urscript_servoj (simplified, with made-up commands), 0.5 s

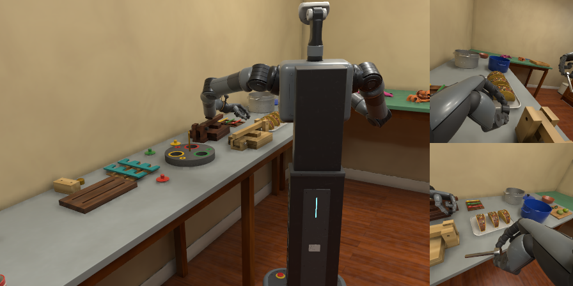R joints 30 28 -26 111 46 -77 41, 578 -33 176, -18 42 -89, 96 28 -6, 6, tips 17 31 123, 25 61 125, 6 45 64, -14 43 56. L joints 49 65 -82 54 -1 58 123, 622 298 104, -21 -74 -64, -93 35 -10, 5, tips 14 -31 123, 25 -59 125, 6 -45 63, -14 -42 56. Torso joints 748. Base. Camera -1693 234 712, 94 10 -31, 10 -99 -4
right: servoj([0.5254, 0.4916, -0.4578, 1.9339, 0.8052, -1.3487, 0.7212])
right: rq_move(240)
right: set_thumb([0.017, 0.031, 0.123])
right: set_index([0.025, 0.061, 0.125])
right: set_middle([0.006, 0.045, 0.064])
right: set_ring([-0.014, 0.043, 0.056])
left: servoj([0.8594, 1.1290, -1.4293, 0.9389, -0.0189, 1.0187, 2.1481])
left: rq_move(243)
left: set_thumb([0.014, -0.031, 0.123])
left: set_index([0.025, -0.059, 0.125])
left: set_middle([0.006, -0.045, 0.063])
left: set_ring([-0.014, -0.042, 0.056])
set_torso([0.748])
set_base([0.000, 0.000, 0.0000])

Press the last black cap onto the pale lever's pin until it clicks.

right: servoj([0.4346, 0.3486, -0.4839, 1.9794, 0.6364, -1.4708, 1.2302])
right: rq_move(255)
right: set_thumb([0.019, 0.042, 0.120])
right: set_index([0.024, 0.049, 0.120])
right: set_ring([-0.013, 0.043, 0.056])
left: servoj([0.8642, 1.1247, -1.4340, 0.9333, -0.0186, 1.0069, 2.1674])
left: rq_move(255)
left: set_thumb([0.017, -0.035, 0.122])
left: set_index([0.025, -0.054, 0.123])
left: set_middle([0.006, -0.045, 0.065])
left: set_ring([-0.014, -0.042, 0.058])
